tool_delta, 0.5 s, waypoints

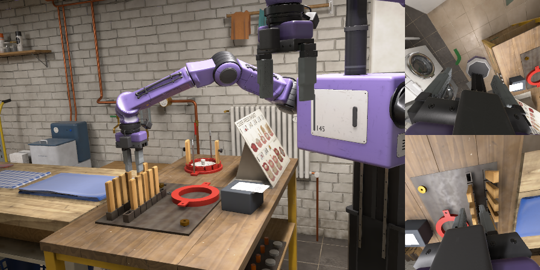R -248 325 1185, 0 100 0, -94 0 35, 32. L 150 58 678, 0 100 0, -52 0 85, 94. Base. Camera 494, -1 19 98, 100 6 0

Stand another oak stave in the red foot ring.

R525497502499501502500 L500500500 B500500500
